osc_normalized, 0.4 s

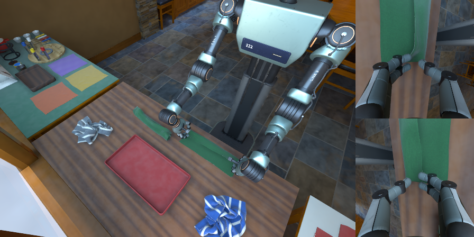R 489 -172 833, -44 25 -87, 89 -1 -45, 14, tips 0 -16 145, 12 15 146, -12 15 147. L 493 164 833, -44 -24 -87, -89 1 45, 14, tips 0 16 145, 12 -15 146, -12 -15 147. Base. Camera 998 148 1724, -49 -38 -78, -61 79 0

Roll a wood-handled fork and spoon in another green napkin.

[0.005, 0.000, 0.227, 0.000, 0.000, 0.000, 0.77, 0.000, 0.000, 0.000, 0.000, 0.000, 0.000, 0.000, 0.000, 0.000, 0.003, 0.000, 0.224, 0.000, 0.000, 0.000, 0.77, 0.000, 0.000, 0.000, 0.000, 0.000, 0.000, 0.000, 0.000, 0.000, 0.000, 0.000, 0.000]
